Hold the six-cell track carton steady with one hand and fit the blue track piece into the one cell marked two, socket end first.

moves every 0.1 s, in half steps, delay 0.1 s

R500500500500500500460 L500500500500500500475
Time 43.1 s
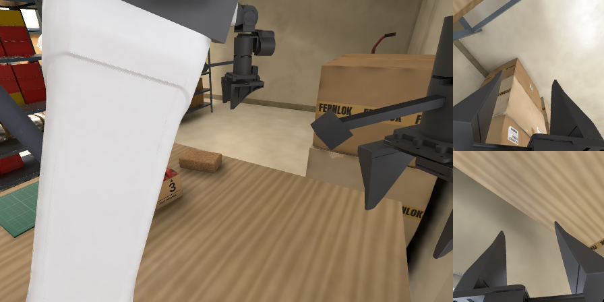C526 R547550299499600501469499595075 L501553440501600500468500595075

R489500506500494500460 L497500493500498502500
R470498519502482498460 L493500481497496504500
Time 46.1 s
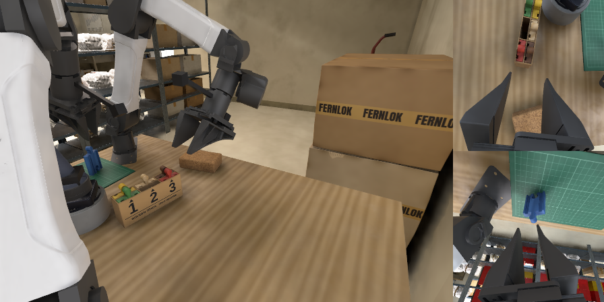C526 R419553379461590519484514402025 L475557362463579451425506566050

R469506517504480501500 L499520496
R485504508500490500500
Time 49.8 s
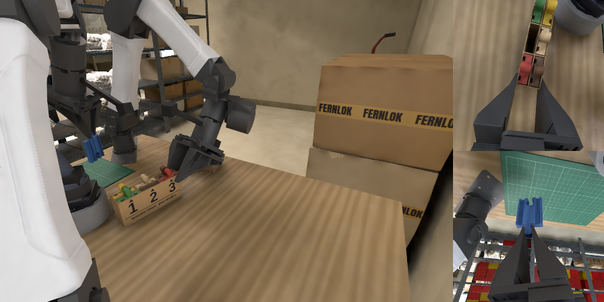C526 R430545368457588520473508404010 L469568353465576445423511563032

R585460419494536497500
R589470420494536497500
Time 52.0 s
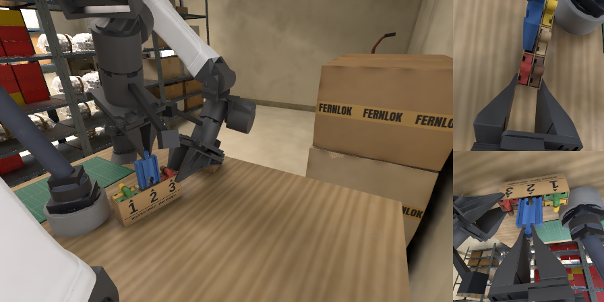C526 R464549342468589533436505424010 L469568353465576445423511563032

hold
hold
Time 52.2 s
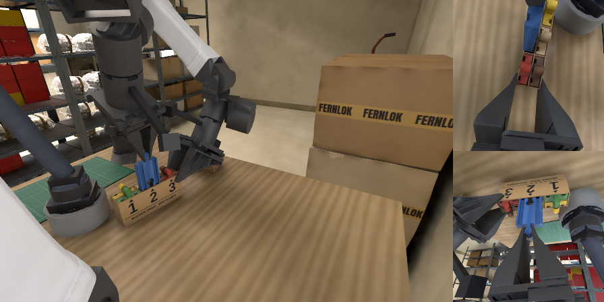C526 R464550342468589533436505423010 L469568353465576445423511563032

R497500506
hold
hold
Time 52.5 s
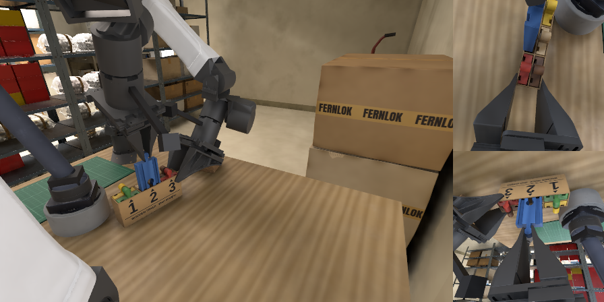C526 R464550342468589532436505423010 L469568353465576445423511563032

hold
R497498506
R497498506504500501500
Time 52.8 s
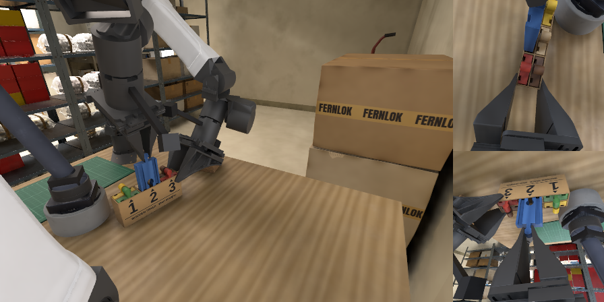C526 R464550342468589532436505423010 L469568353465576445423511563032

hold
hold
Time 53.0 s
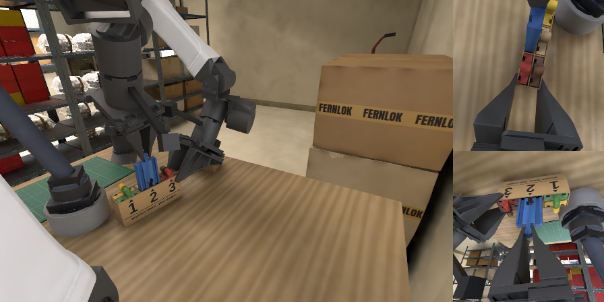C526 R464550342468589533436505423010 L469568353465576445423511563032

hold
R498502502
R498504502
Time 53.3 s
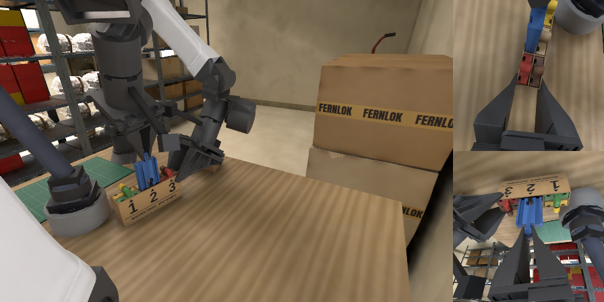C526 R464550342468589533436505423010 L469568353465576445423511563032

R500506502
R499506504
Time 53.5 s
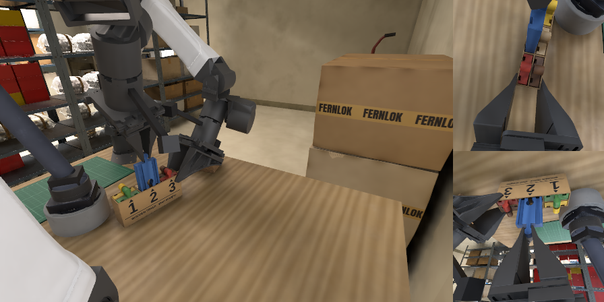C526 R464550342468589533436505423010 L469568353465576445423511563032

hold
hold
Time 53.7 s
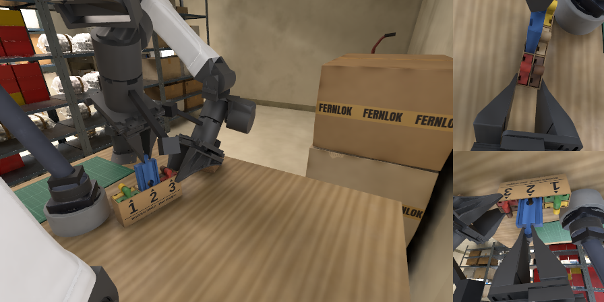C526 R464551342468589533436505423010 L469568353465576445423511563032

R500500502500500500500
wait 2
R500506502
R500514502
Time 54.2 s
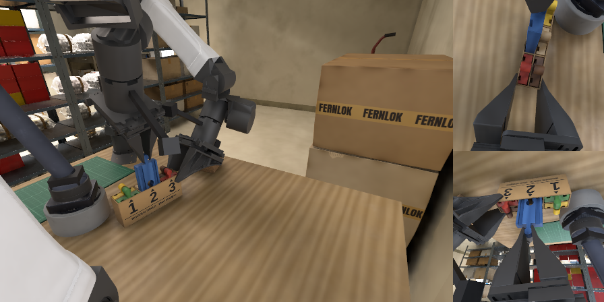C526 R464551342468589533436505423010 L469568353465576445423511563032

R500526502
R500534502
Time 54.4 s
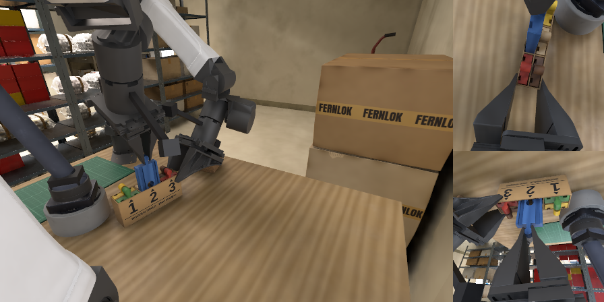C526 R464553342468589533436505423010 L469568353466576445423511563032

R498538502
R500540502
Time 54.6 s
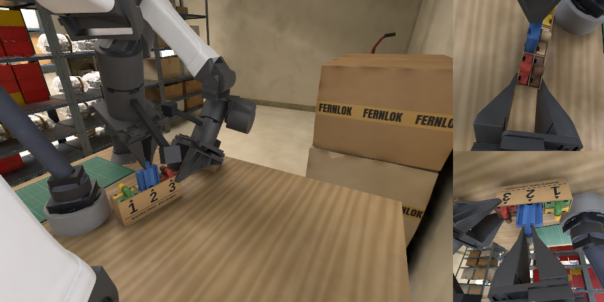C526 R464556342468589533436505423010 L469568353466576445423511563032

R500536502
R500530502
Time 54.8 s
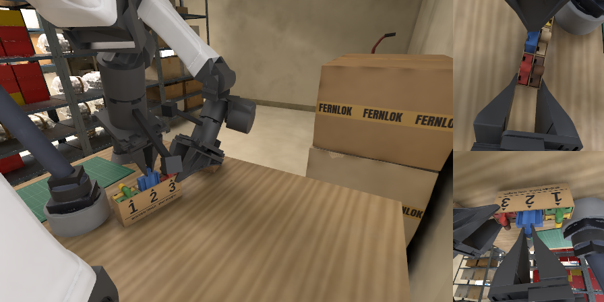C526 R464559342468589533436505423010 L469568353466576445423511563032

R500522502
R500516502
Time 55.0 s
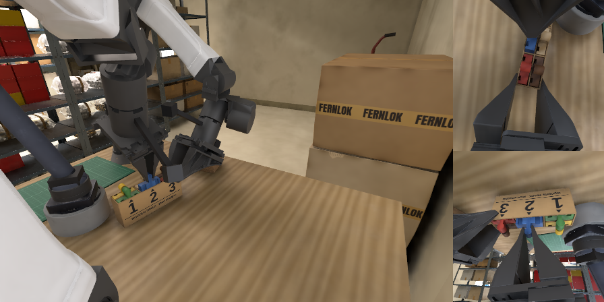C526 R464562342468589533436505423010 L469568353466576445423511563032

R500510502
hold
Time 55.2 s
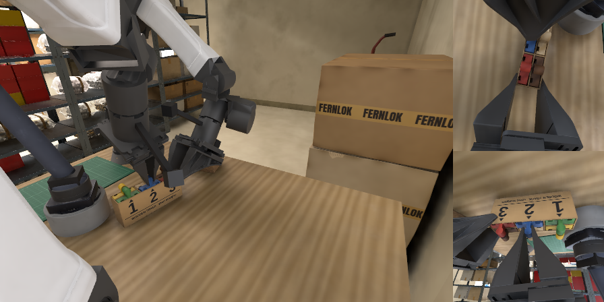C526 R464563342468589533436505423010 L469568353466576445423511563032

hold
R500502502500500500510
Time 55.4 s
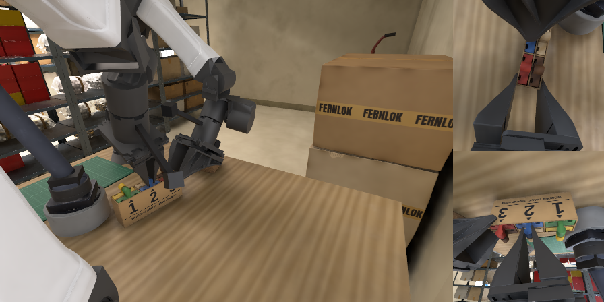C526 R464563342468589533436505423010 L469568353466576445423511563032

hold
hold
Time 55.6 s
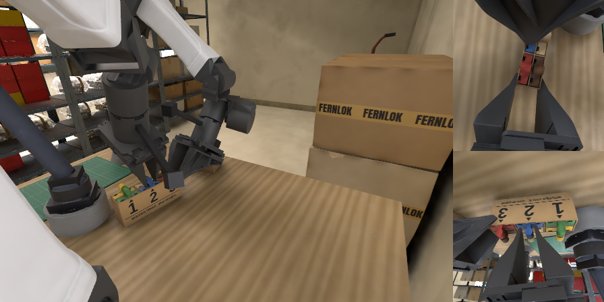C526 R464564342468589533436505423020 L469568353466576445423511563032

hold
hold
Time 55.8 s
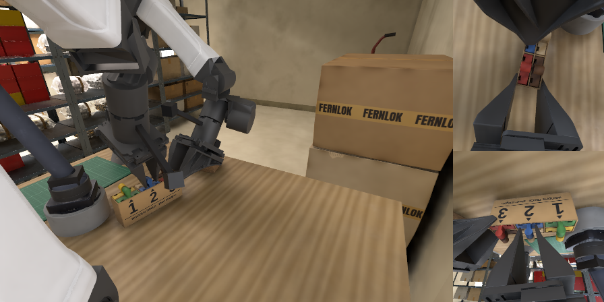C526 R464564342468589533436505423020 L469568353466576445423511563032

hold
R504496501 L500496498498500500520
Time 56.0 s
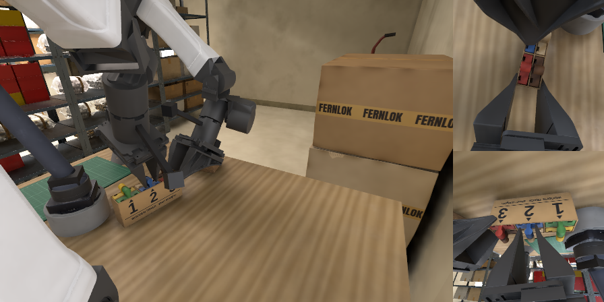C526 R464564342468589533436505423020 L469568353466576445423511563032

R507488497
R507476493502500500500
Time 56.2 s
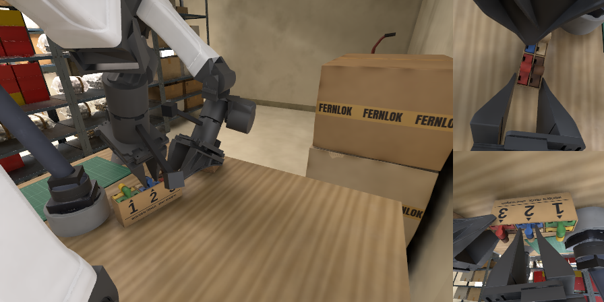C526 R464563342468589533436505424020 L469568353466576445423511563052

R510466490
R510462490 L504488503
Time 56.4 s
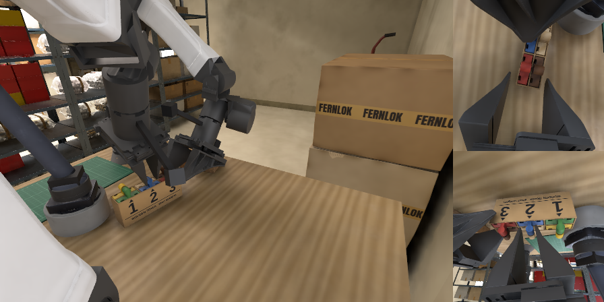C526 R465560341468589533436506424020 L469568353466576445423511563052

R510462491 L509476510
R508460491 L511462518
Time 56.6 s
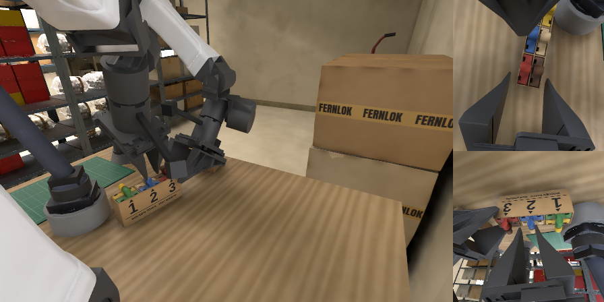C526 R466557340468589534436506424020 L470566354466576445423511563052

R508458491 L516454525
R508460491 L516450527
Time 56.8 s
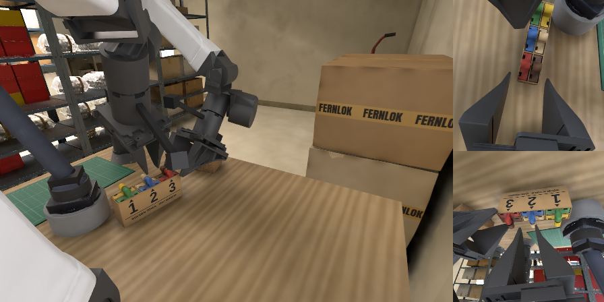C526 R467552339468589534436506424020 L472561357466576444423511563052

R506462491 L516450527
R505466493 L514458525
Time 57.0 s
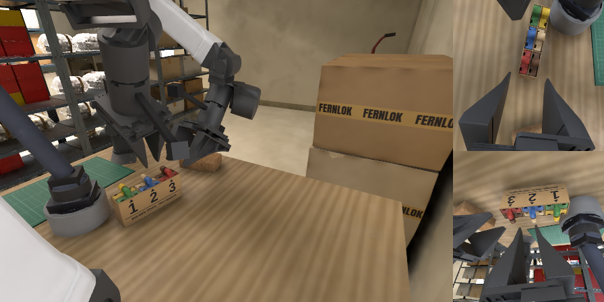C526 R468550339468589534436506424020 L473558358466576444423512563052

R503474494 L511468518
R503484496 L506482511
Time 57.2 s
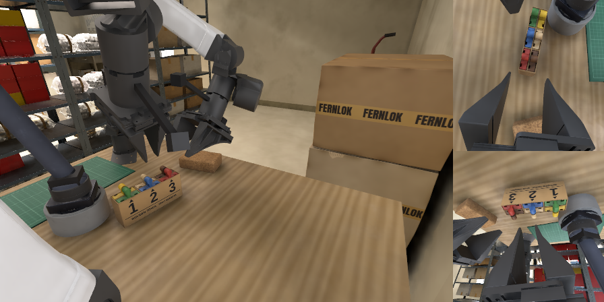C526 R468547338468589534435506424020 L474554360465575444423511563052

hold
hold
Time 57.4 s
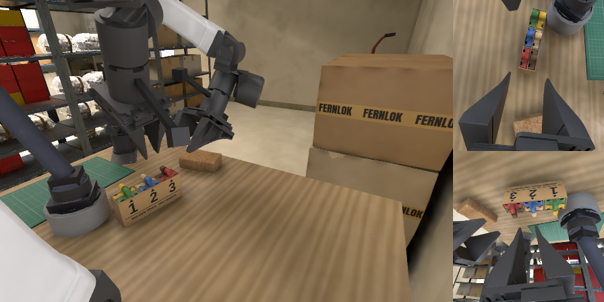C526 R469546338468589533435506424020 L475554361466575444423511563052

L500498502
hold
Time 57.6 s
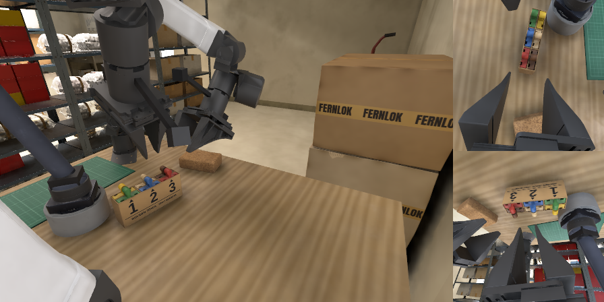C526 R469546338468589533435506424020 L475554361466575444423511563052

hold
hold
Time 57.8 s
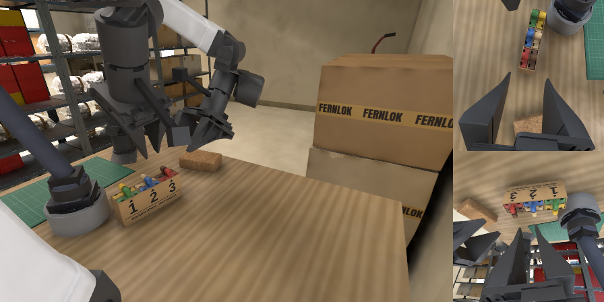C526 R469546338468589533435506424020 L475554361466575444423511563052

hold
hold
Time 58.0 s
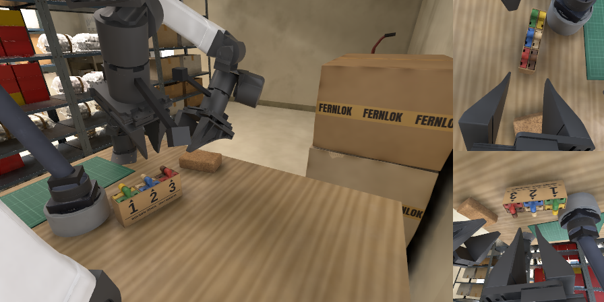C526 R469546338468589533435506424020 L475554361466575444423511563052

hold
